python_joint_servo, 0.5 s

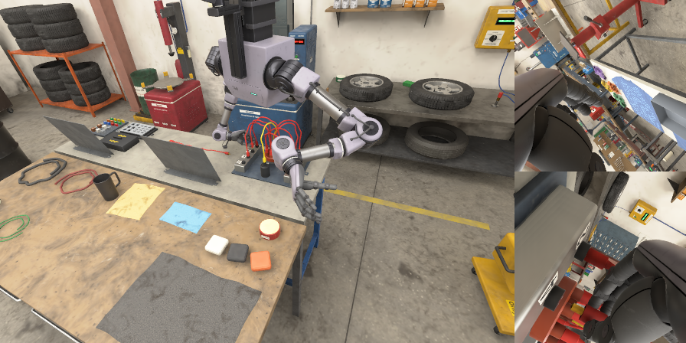R joints -47 29 70 -102 104 -69, -113 -225 114, 0 98 -19, -100 -1 -1, 11, tips 15 33 124, 22 60 125, 5 60 125, -12 43 55, -28 40 51. L joints -27 62 131 -17 -101 0, 318 585 446, -25 95 -18, -93 -19 30, 96, tips 15 12 123, 26 -105 124, 5 -106 125, -16 -106 122, -40 -102 103. Torso joints 693. Base. Camera 829 880 1019, -52 -59 -61, -71 70 -8
right.servo_j([-0.819, 0.500, 1.225, -1.782, 1.816, -1.212])
right.gripper.move(0.011)
right.move_thumb(0.015, 0.033, 0.124)
right.move_index(0.022, 0.060, 0.125)
right.move_middle(0.005, 0.060, 0.125)
right.move_ring(-0.012, 0.043, 0.055)
right.move_little(-0.028, 0.040, 0.051)
left.servo_j([-0.475, 1.090, 2.285, -0.305, -1.762, 0.006])
left.gripper.move(0.096)
left.move_thumb(0.015, 0.012, 0.123)
left.move_index(0.026, -0.105, 0.124)
left.move_middle(0.005, -0.106, 0.125)
left.move_ring(-0.016, -0.106, 0.122)
left.move_little(-0.040, -0.102, 0.103)
torso.move(0.693)
base.move(0.000, 0.000, 0.000)

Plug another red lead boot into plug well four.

right.servo_j([-0.778, 0.478, 1.159, -1.822, 1.808, -1.231])
right.gripper.move(0.000)
right.move_thumb(0.020, 0.065, 0.110)
right.move_index(0.021, 0.042, 0.118)
right.move_middle(0.005, 0.045, 0.117)
left.servo_j([-0.477, 1.093, 2.286, -0.303, -1.763, 0.008])
